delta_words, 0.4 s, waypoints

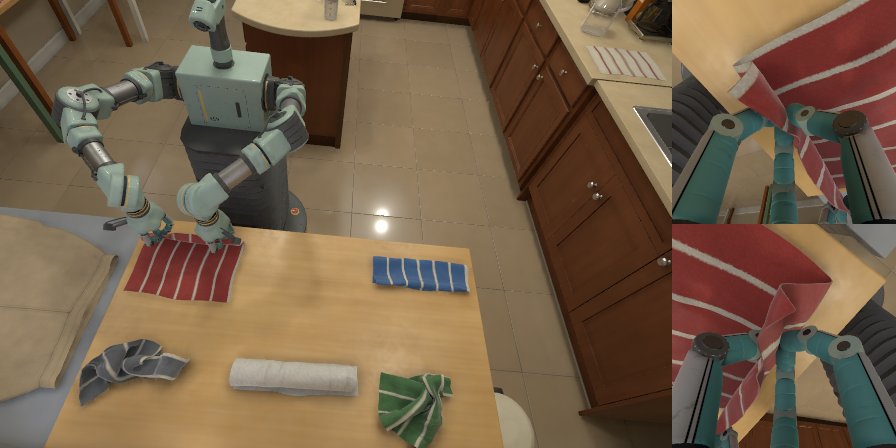R -457 927 590, 1 99 13, 8 -13 99, 0, tips 0 -12 143, 5 2 141, -5 5 142. L -276 924 571, 1 99 13, -7 13 -99, 0, tips 0 10 145, 4 -3 144, -6 -3 144. Base. Camera 1848, 6 82 58, 100 -7 0

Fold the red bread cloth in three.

R left 1 down 29 near 27 tipaway 7 tipright 1 open 11t500517490i480490484m520486483 L left 3 down 30 near 28 tipaway 7 open 22t500479486i475514478m525515478 B500500500
